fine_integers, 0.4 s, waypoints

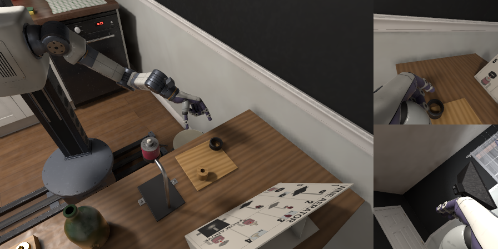R 469 90 611, 35 94 5, 84 -33 43, 96, tips 15 -12 123, 21 106 124, 4 106 125, -13 107 122, -28 104 102. L 429 682 161, 69 13 -71, 17 -98 -1, 61, tips 15 5 125, 15 -99 126, 7 -44 74, -10 -40 66, -22 -39 59. Camera 962 462 780, -64 21 -74, 29 96 2
46876,9035,61150,-12527,-13743,-18067,9600,1493,-1202,12307,2112,10564,12424,394,10633,12532,-1256,10668,12163,-2810,10438,10222,42897,68245,16077,-28309,-2426,-11620,6112,1515,505,12462,1520,-9853,12571,661,-4361,7409,-967,-4048,6559,-2174,-3855,5925

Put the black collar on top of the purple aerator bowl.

46930,9024,61132,-12553,-13729,-18083,9600,1492,-1200,12307,2112,10562,12425,393,10631,12533,-1256,10666,12164,-2810,10436,10223,43294,74617,7266,-27814,-3623,-11546,6079,1519,301,12463,1522,-9650,12572,662,-4362,7419,-967,-4047,6563,-2153,-3853,5912
